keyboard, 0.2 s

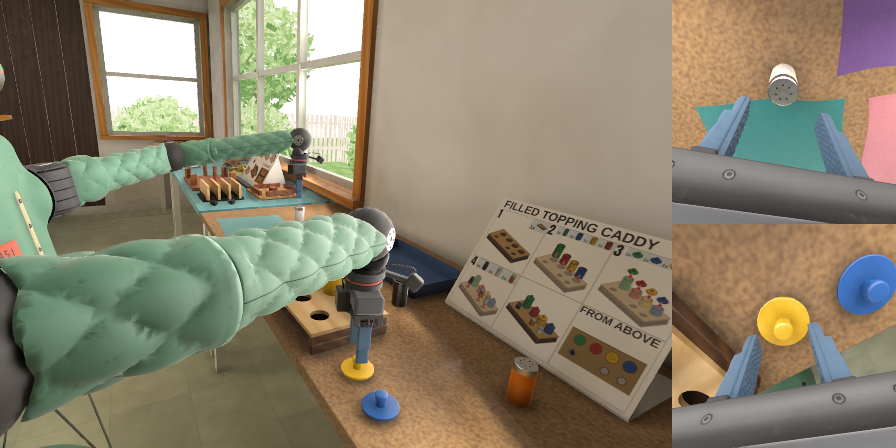R 59 399 583, 0 100 0, 13 0 -99, 46. L -131 326 1480, 0 100 0, 13 0 -99, 65. Base. Camera 1235, 1 29 96, 100 -5 0

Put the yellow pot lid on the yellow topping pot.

R> f12
